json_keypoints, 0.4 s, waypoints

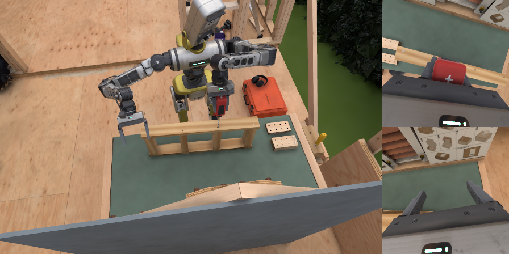R 481 -399 341, 72 0 -69, 0 -100 0, 100. L 472 -2 426, 41 -5 -91, -11 -99 1, 42. Base. Camera 1069 -250 1317, -51 9 -85, 24 97 -4
{"right": {"points": [394.1, -399.2, 424.6, 480.5, -339.3, 341.4, 480.8, -459.0, 341.6]}, "left": {"points": [422.7, 4.9, 534.6, 469.0, -32.2, 425.8, 475.9, 29.1, 425.3]}, "base": [0.0, 0.0, 0.000]}

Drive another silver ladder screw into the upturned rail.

{"right": {"points": [397.2, -399.5, 423.7, 483.2, -339.2, 340.2, 483.8, -459.0, 340.3]}, "left": {"points": [429.0, 3.5, 514.2, 473.4, -22.4, 403.9, 478.3, 17.6, 403.9]}}
